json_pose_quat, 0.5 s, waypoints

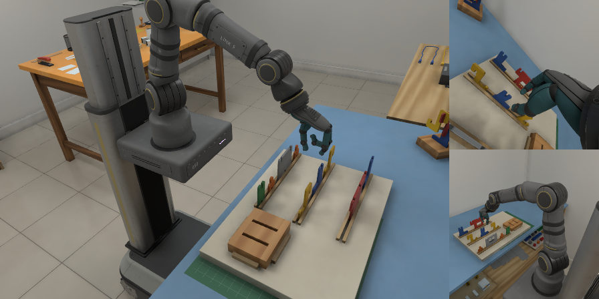R 527 -11 145, -1 0 -100, 100 0 -1, 15, tips 13 20 105, 13 58 106, 5 36 62. Base. Camera 707 -646 586, -47 68 -56, 84 54 -5
{"arm": {"position": [0.527, -0.011, 0.145], "rotation": [0.003, -0.707, -0.707, 0.003], "gripper": 0.015, "thumb": [0.013, 0.020, 0.105], "index": [0.013, 0.058, 0.106], "middle": [0.005, 0.036, 0.062]}, "base": [0.000, 0.000, 0.000]}

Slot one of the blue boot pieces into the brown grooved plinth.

{"arm": {"position": [0.545, 0.002, 0.130], "rotation": [0.000, -0.707, -0.707, 0.000], "thumb": [0.012, 0.020, 0.105], "index": [0.013, 0.059, 0.106]}}
